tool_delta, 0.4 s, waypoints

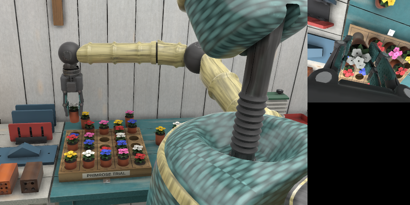R -300 479 1096, 1 100 0, 98 -1 18, 38. Base. Camera 1475, 2 37 93, 100 -5 0

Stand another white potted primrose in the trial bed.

R500498519501500500497 B500500500
